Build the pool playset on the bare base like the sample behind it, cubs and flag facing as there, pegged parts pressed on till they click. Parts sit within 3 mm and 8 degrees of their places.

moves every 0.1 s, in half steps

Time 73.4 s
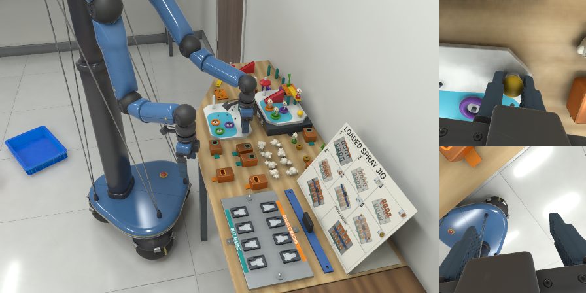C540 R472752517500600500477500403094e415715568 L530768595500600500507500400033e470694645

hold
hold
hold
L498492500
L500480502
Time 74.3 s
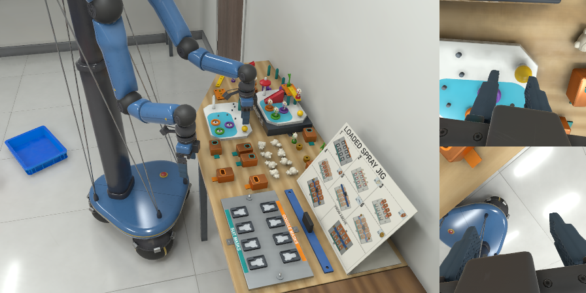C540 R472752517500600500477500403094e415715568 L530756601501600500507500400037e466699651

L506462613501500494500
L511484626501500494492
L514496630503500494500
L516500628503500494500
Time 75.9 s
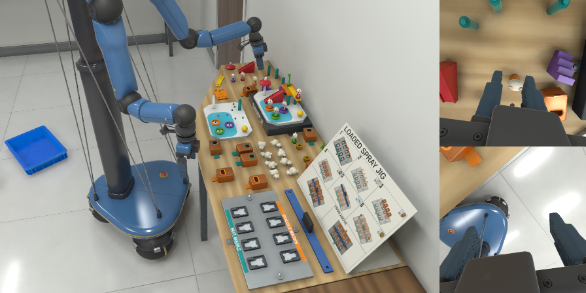C540 R472752517500600500477500403094e415715568 L555751705521598501508499400029e467705692

L554512594503500494500
L544516575501500494500
L529512545
L516506520
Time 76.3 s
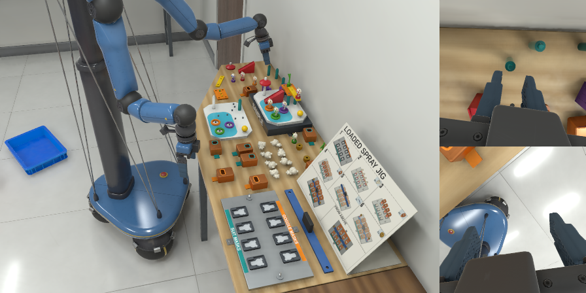C540 R473752517500600500477500403094e415715568 L566754725525597501507499400029e476698700

L507502507
hold
hold
hold
hold
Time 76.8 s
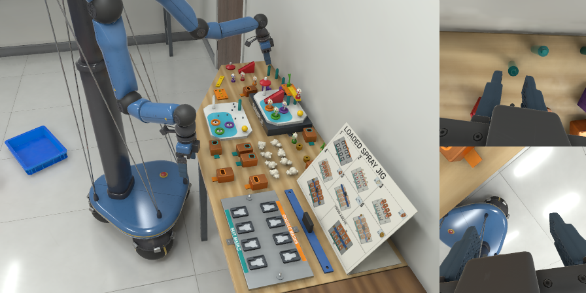C540 R472752517500600500477500403094e415715568 L567755726526597501507500400029e476697700

L500504498
L502510498
L506526499
L510538501
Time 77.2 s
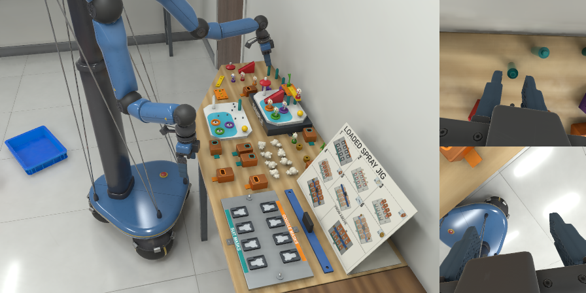C540 R472752517500600500477500403094e415715568 L568758726526597501507500400029e477697700

L512544501
L512542501
L506530501
L504514500
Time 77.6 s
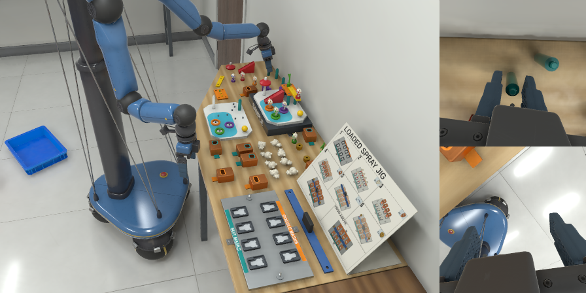C540 R473752517500600500477500403094e415715568 L570767726526597501507499400029e481694701

hold
hold
L500500500500500500471
L500500500
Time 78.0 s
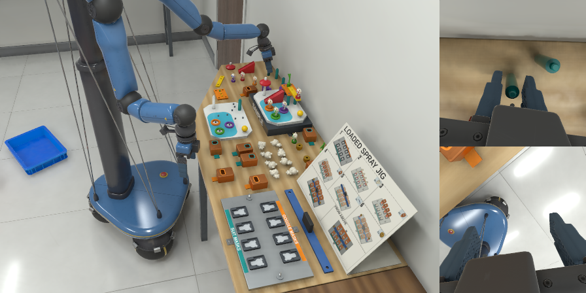C540 R472752517500600500477500403094e415715568 L571767726526597501507499400029e481693701

hold
hold
hold
hold
hold
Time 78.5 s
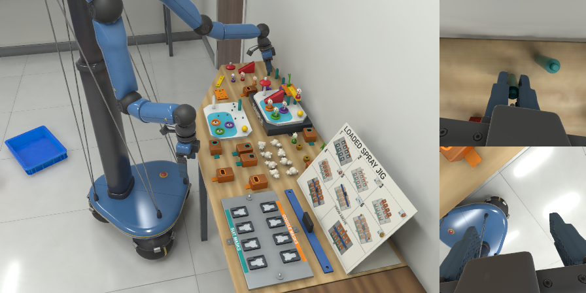C540 R472752517500600500477500403094e415715568 L571767726525597501507499400015e481693701

hold
L496494496
L494484485
L486464464
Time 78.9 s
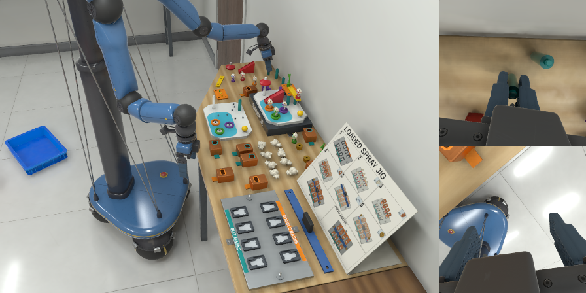C540 R473752517500600500477500403094e415715568 L570765724526597501507499400015e480695700

L476442439
L467428414
L459418397
L456416389
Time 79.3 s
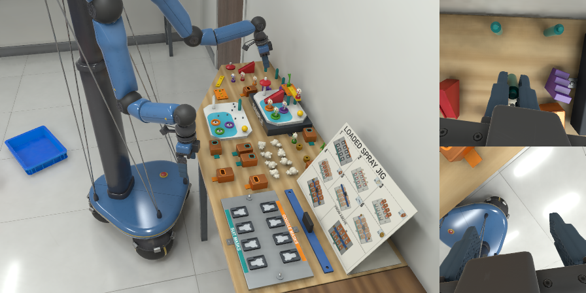C540 R472752517500600500477500403094e415715568 L563750707526597502507500400015e470703692

L456418385
L456430385
L454444384
L454466384
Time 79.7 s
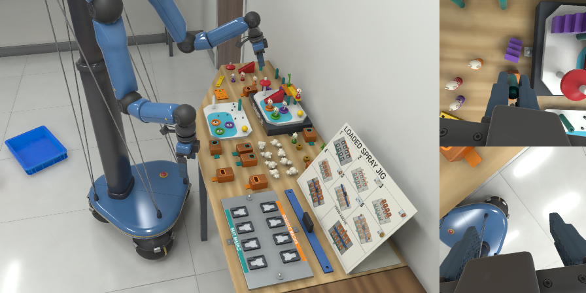C540 R472752517500600500477500403094e415715568 L552734679526597502507500400015e464707682

L456486385
L456500385500500500500
L454514384
L456536385
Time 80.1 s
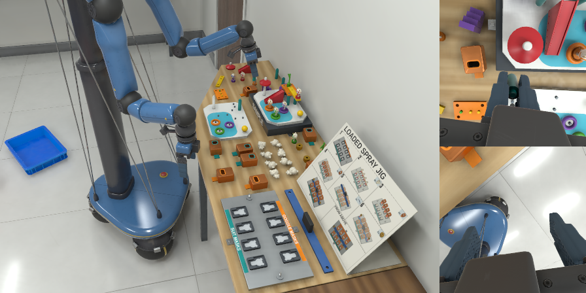C540 R472752517500600500477500403094e415715568 L543735653526596502508500400015e457709674

L456556387
L458570389
L457580393
L464576408
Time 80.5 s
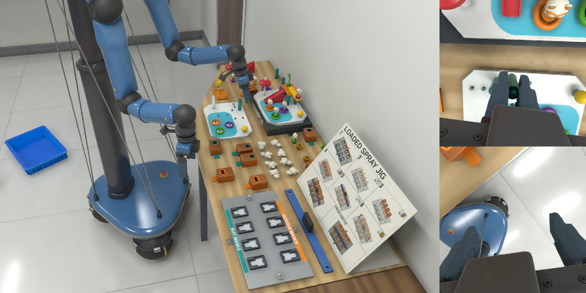C540 R472752517500600500477500403094e415715568 L533751630526597503508501400015e451710668

L471564429
L483542456
L492520479
L499508494
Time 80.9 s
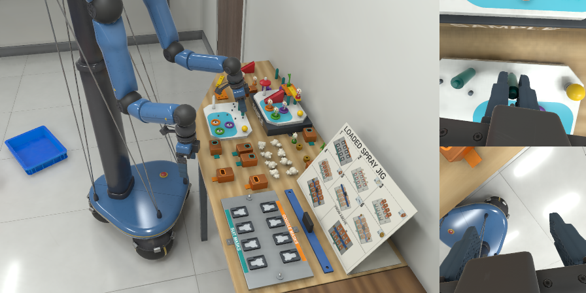C540 R472752517500600500477500403094e415715568 L530759621526597502508500400015e449710666

hold
hold
hold
L500504500
L502508500
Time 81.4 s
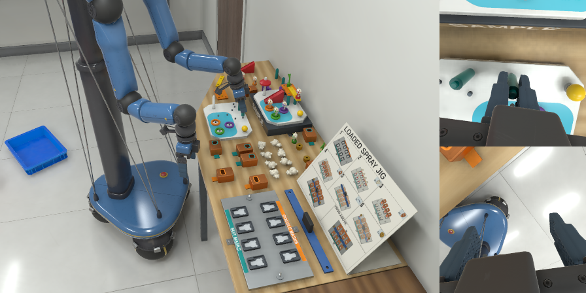C540 R472752517500600500477500403094e415715568 L530760621526597502507500400015e449710666

L502512502
L500512502
L498512500
L500512500
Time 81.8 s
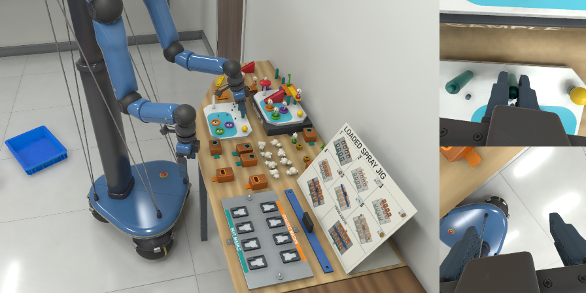C540 R472752517500600500477500403094e415715568 L530763621526597502507500400015e449710666

L500514500
L500514500
hold
hold
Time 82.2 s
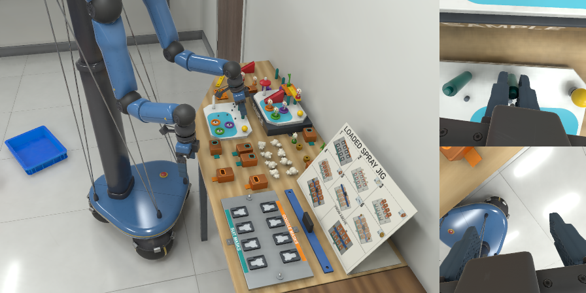C540 R472751517500600500477500403094e415714568 L530764621526596502507500400015e450710665

L500506502
L498500502
hold
hold
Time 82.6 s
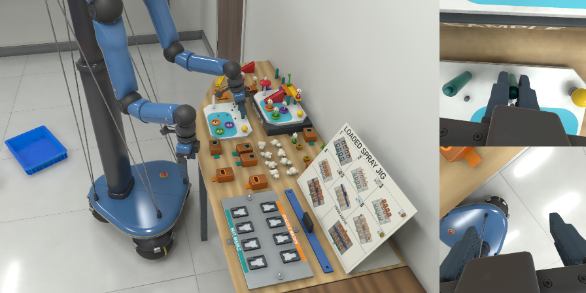C540 R473752517500600500477500403094e415715568 L530764621526597502507500400015e449710666

hold
hold
L500500500500500500510
hold
hold
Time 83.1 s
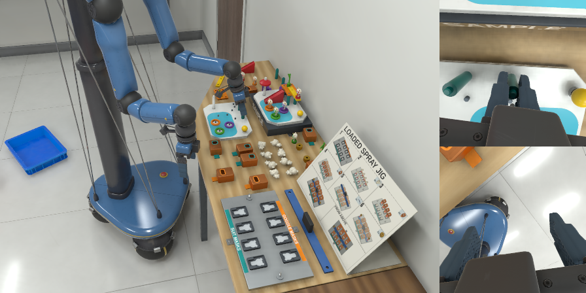C540 R472752517500600500477500403094e415715568 L530764621526597502507500400015e449710666

hold
hold
hold
L500498500
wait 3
L500494500
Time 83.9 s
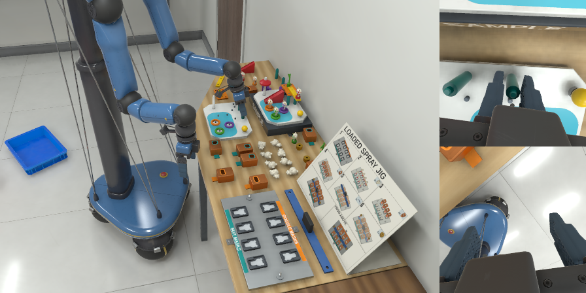C540 R472752517500600500477500403094e415715568 L530764621526597502507500400025e449710666

L500484500
L502462504
L507440511500498500500
L521424528500496500500
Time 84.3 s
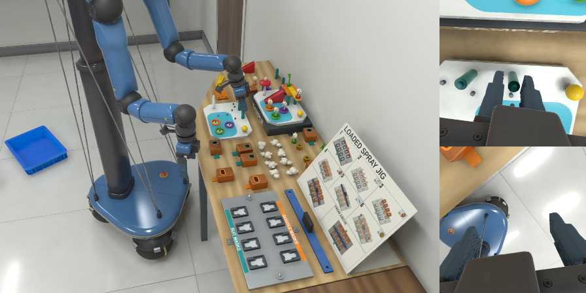C540 R472752517500600500477500403094e415715568 L531756622526597502508500400025e450710666

L537416550500494498500
L554416574500492496500
L567420592500490496504
L572436600500490496500
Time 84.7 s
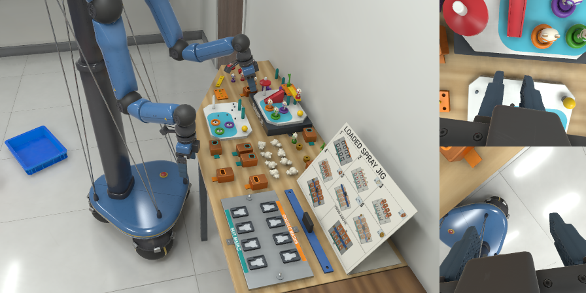C540 R472752517500600500477500403094e415715568 L542737637528596503514499401025e457708668

L574456602502490496500
L573478604502488496500
L574496602502488496500
L574516602502488496500
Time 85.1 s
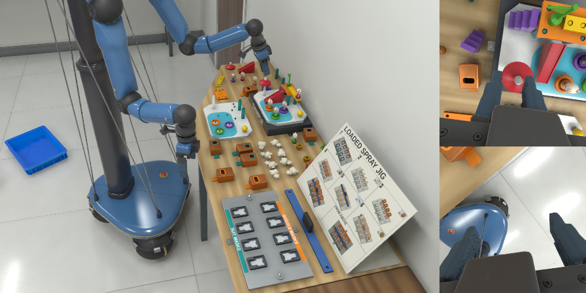C540 R472752517500600500477500403094e415715568 L558732660530595506522500402029e468704673

L574536602503490494500
L574560600501490494500
L570576596501490494500
L560576583502490496500
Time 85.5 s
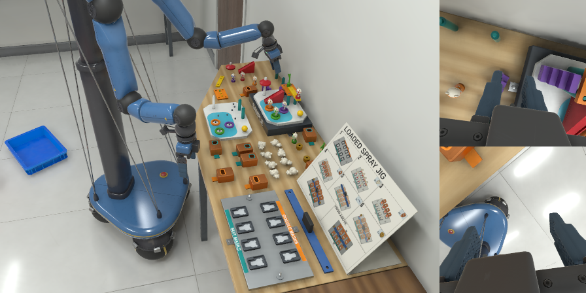C540 R472752517500600500477500403094e415715568 L574744683532594509529500404029e476699681

L545568565502492496500
L528546539
L512524517
L504508504500500498500
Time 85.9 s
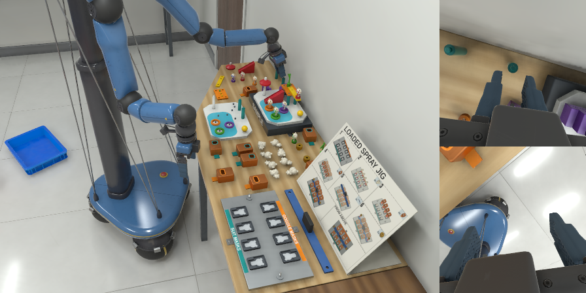C540 R473752517500600500477500403094e415715568 L581754693533594511533500406029e482695684

hold
hold
hold
L502506498
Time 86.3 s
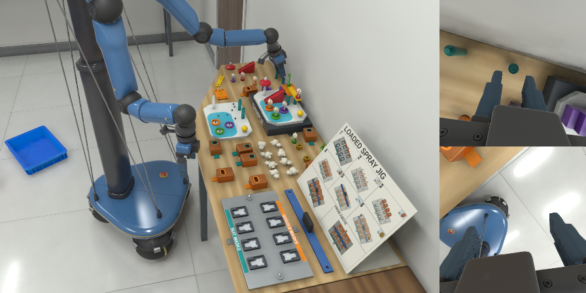C540 R472752517500600500477500403094e415715568 L581754693534593512533500406029e482695684

L504512500
L508524503
L513538505
L517544506
